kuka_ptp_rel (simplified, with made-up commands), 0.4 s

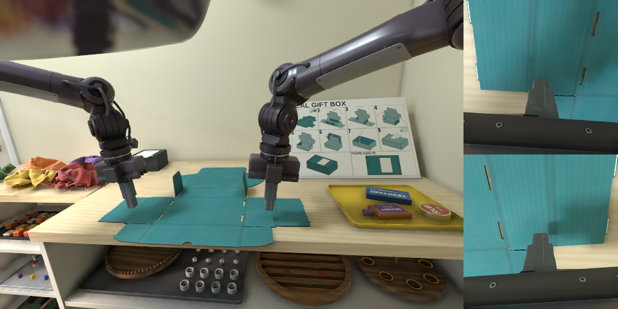R joints 54 45 -81 96 -69 -23 133, 428 -169 44, 2 10 -100, 1 -100 -10, 0. L joints 55 49 -83 98 -67 -22 132, 425 191 44, 2 -10 -100, 1 -100 10, 0. Torso joints 886. Base. Camera -59 -157 304, 95 14 -26, 13 -99 -5

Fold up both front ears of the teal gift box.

R: PTP_REL {A1 -4.14, A2 2.74, A3 -3.83, A4 5.76, A5 1.91, A6 -7.74, A7 2.99}
R: GRIP(0.2)
L: PTP_REL {A1 -4.25, A2 2.52, A3 -3.56, A4 5.28, A5 1.80, A6 -7.77, A7 2.60}
L: GRIP(0.4)
